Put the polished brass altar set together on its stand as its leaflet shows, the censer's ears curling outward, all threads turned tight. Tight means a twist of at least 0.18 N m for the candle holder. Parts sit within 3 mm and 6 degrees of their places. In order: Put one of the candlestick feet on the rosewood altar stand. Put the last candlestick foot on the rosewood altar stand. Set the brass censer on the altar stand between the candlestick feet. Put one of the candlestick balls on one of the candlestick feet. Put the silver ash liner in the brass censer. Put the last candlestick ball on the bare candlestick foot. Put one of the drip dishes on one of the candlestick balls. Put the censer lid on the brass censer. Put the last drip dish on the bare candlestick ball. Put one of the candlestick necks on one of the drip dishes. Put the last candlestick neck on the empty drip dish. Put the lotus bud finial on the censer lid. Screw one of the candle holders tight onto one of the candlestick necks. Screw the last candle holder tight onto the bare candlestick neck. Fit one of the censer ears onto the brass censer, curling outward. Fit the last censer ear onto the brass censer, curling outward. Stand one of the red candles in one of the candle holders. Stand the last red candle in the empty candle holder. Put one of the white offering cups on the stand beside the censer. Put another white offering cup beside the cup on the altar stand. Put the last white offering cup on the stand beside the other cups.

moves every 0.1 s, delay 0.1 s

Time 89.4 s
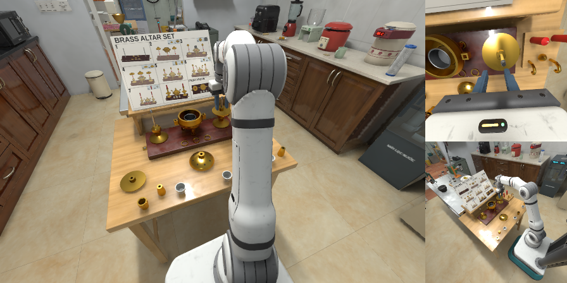C543 R511600412499600501593500536036e519527320 E477543

R497507448
R495507447
R492508448
R488509450499500500503
R481511455
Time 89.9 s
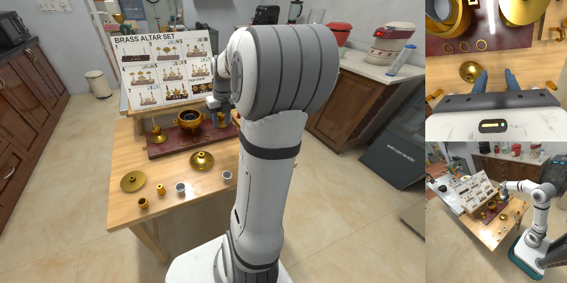C543 R509604384500600501593500536039e521518296 E477543

R473513462
R466516472
R463518482
R471518490
R483516495
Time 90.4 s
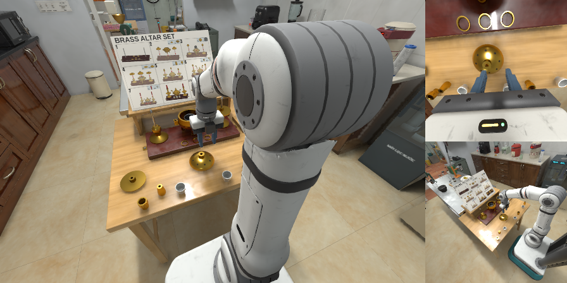C543 R494612366500600500593500536042e520516285 E477543

R493509498
R498503500
hold
hold
hold
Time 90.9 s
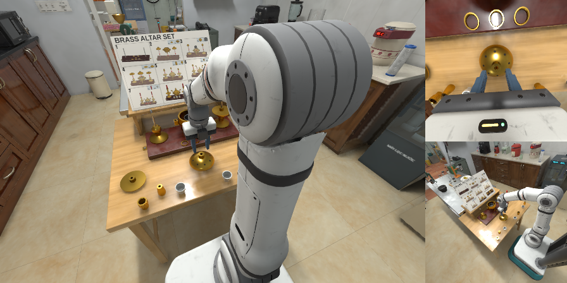C543 R489617364500600500593500536042e519516286 E477543

R500500500
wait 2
R500500501
hold
R500500500
hold
R500501500
R500506500
R500512500
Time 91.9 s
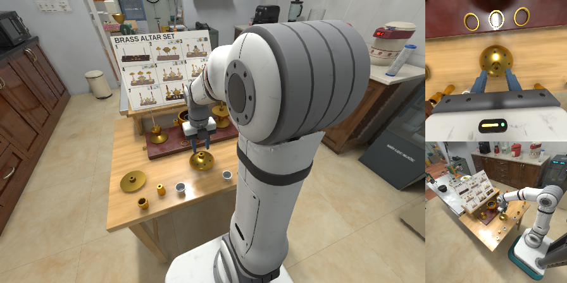C543 R489617364499600500593501536042e519516287 E477543

R500516501
R500518501
R500517500
R500513499
R500507500
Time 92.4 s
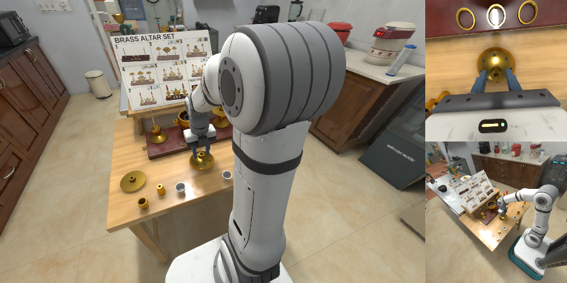C543 R489626364500600500593501536042e517517292 E477543

hold
hold
R500499500501500500460
R500499500500500500460
R500500499500500500460
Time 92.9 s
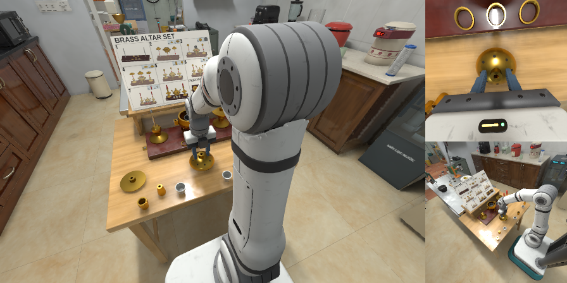C543 R489627365500600500593500536037e517517292 E477543

R500500500500500500463
hold
hold
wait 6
R501489500
R500478500
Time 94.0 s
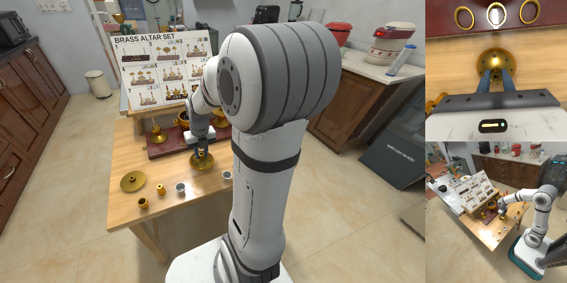C543 R489627365499600500593500536026e517517292 E477543

R499464502
R498454505
R497448509
R495448515
R492454526
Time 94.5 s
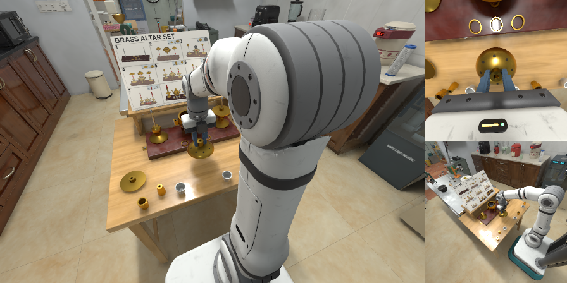C543 R489607366499600500593500536026e519516285 E477543

R489462535
R486475542
R485487546
R484496549
R483501550
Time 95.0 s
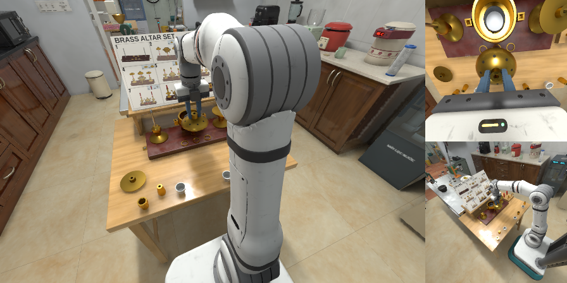C543 R482590385500600500593501536026e514519299 E477543

R484505548
R486508544
R490511530
R495513515
R498507504
